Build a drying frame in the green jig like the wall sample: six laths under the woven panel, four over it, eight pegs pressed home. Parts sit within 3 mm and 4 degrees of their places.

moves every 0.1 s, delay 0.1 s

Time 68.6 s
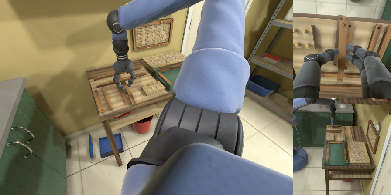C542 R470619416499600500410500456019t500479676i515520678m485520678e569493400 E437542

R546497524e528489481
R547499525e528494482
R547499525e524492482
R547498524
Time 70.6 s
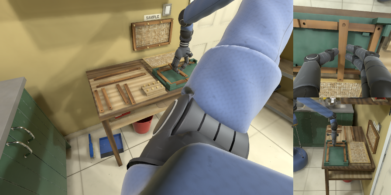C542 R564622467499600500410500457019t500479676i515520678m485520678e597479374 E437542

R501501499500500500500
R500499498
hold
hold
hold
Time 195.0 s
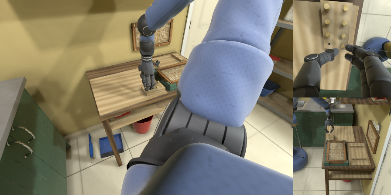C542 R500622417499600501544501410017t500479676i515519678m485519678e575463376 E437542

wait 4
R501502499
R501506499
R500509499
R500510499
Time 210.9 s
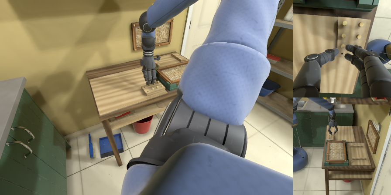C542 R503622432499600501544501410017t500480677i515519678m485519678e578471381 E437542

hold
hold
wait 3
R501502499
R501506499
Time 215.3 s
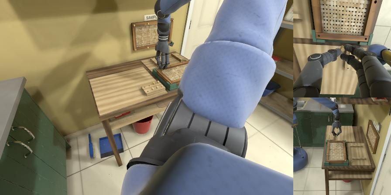C542 R530609460501600499544498410000t500487676i515515678m485505676e578465376 E437542

R535498535500500498500
R535497535500500498500
R535498535500500498500
R535498535500500498500
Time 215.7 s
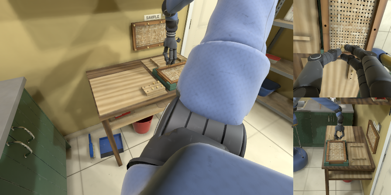C542 R543609474502600497544496410000t500487676i515515678m485505676e575467380 E437542

R534498535
R535497535500500498500t500505498i500490496
R535497535
R534498535
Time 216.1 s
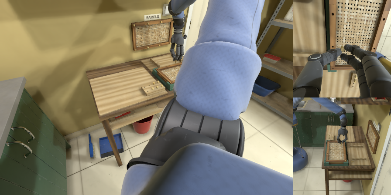C542 R559608489504600496544494410000t500487676i515515678m485505676e570473387 E437542

R533498533501500499500
R531500530
R524503523
R517508515
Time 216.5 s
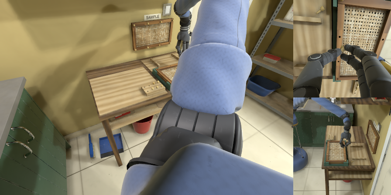C542 R572609504505600495544494410000t500487676i515515678m485505676e564481395 E437542

R509509508
R504509503
R501505500
R500502498
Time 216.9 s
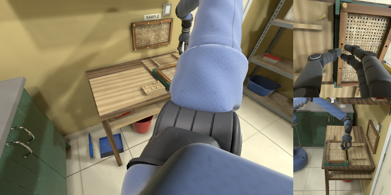C542 R576613508505600496544494410000t500487676i515515678m485505676e563487398 E437542

hold
hold
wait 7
R499498498
hold
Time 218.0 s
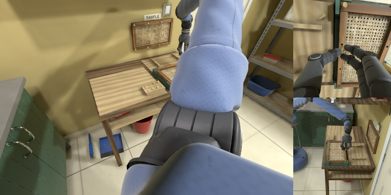C542 R576614507505600496544494410000t500487676i515515678m485505676e564488398 E437542

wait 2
R501499499
R501501498500500501500
R501503498t500504499i500489496
R501504498500500501500
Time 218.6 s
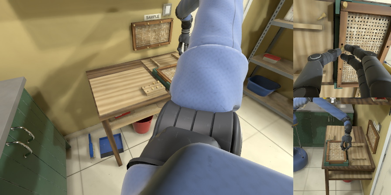C542 R576615507505600496544494410000t500487676i515515678m485505676e564488399 E437542

R501504498
R501504498
R500503499
R500503499
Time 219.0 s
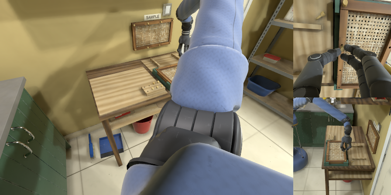C542 R576617507504600496544495410001t500486677i515514678m485505676e565490399 E437542

R500504498
R500506498
R500505498
R500504499
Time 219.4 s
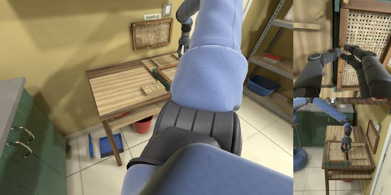C542 R576620507504600496544495410001t500486677i515513678m485505676e565491400 E437542

R500503499
R500502498
hold
hold
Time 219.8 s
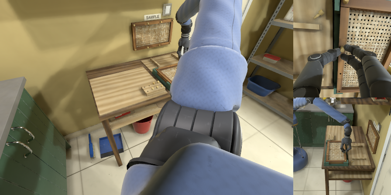C542 R576621507504600496544495410001t500486677i515513678m485505676e566492400 E437542

hold
hold
Rt500503499i500496498
Rt500499500i500499500
Rt500498500i500501500m500502500
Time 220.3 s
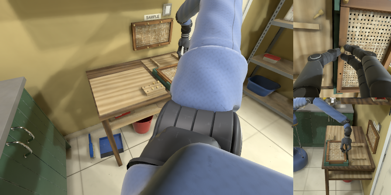C542 R576621507504600496544495410001t500486677i515513678m485505676e566492400 E437542

Rt500497500i500503500m500503500
Rt500497500i500504500m500505500
Rt500495500i500506500m500509501
Rt500497500i500503500m500509502
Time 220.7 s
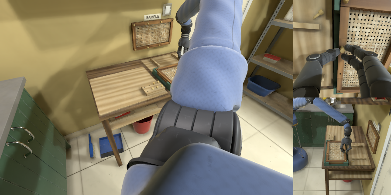C542 R576622507504600496544495410009t500482677i515517678m485509676e566492400 E437542

Ri500501500m500508502
Rt500500499
hold
hold
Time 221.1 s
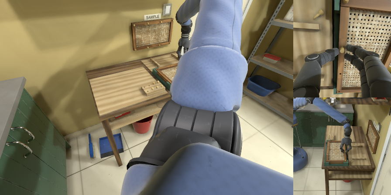C542 R576621507504600496544495410016t500480676i515519678m485518678e566492400 E437542

Rm500501500
R500495499
R500489499
R501485497501500501500
R502483496502500502500
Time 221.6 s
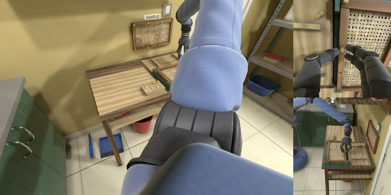C542 R576618507504600497544495410017t500479676i515519678m485519678e566490399 E437542

R505485493503500503500
R509490489503500503500
R510498488502500502500
R508502491
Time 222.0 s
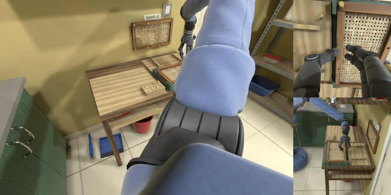C542 R579615504500600501544501410017t500479676i515519678m485519678e574486393 E437542

R504505495
R501507497
R500509498
R500510498t500499501
